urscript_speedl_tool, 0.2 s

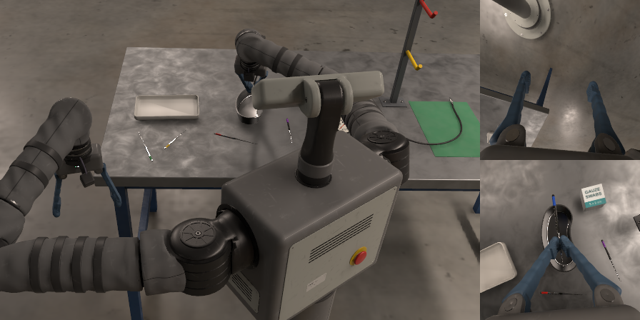R 84 988 1561, 9 88 46, 98 0 -19, 1. L -320 913 909, 0 100 0, -96 0 -28, 124. Camera 1090, 3 64 77, 100 -4 0

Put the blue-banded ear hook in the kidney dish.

speedl(in_tool([-0.074, 0.003, 0.112, 0.07, -0.18, -0.11]), a=5) # right
rq_move(255) # right
speedl(in_tool([0.000, 0.000, 0.000, 0.00, 0.00, 0.00]), a=5) # left
rq_move(0) # left
